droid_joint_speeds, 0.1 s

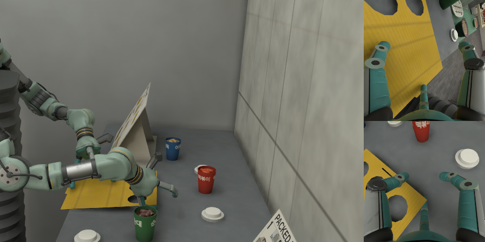R joints 21 21 -2 79 -151 67 -109, 631 -278 52, 67 36 -65, 7 -90 -44, 72, tips 0 -44 146, 38 22 147, -38 22 147. L joints 35 18 -65 94 -132 54 -51, 429 -115 56, 9 -78 -62, -3 -63 78, 142, tips 0 82 147, 71 -41 147, -69 -42 147. Torso joints 469. Base. Camera 288 -1488 683, 30 91 -29, 96 -29 6

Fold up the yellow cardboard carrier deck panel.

[0.09, 0.01, -0.03, -0.09, 0.01, 0.00, -0.01, 0.49, 0.000, 0.000, 0.000, 0.000, 0.000, 0.000, 0.000, 0.000, 0.000, 0.16, -0.16, -0.05, -0.49, 0.46, 0.23, -0.26, 0.00, 0.000, 0.000, 0.000, 0.000, 0.000, 0.000, 0.000, 0.000, 0.000, 0.000, 0.000, 0.000, 0.00]
